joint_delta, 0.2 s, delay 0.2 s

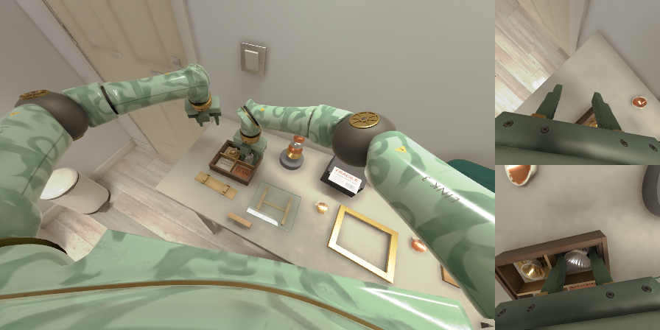R joints 84 -13 -114 46 -103 79 -127, 494 71 18, -3 1 -100, -29 -96 0, 39. L joints 79 39 -84 86 88 -91 94, 579 245 104, 29 9 -95, 29 -96 0, 52. Torso joints 378. Base. Camera 121 12 552, 54 10 -84, 18 -98 0

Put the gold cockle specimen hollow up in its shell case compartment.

R499499500497500500499506 L500500500499500500500500 B500500500
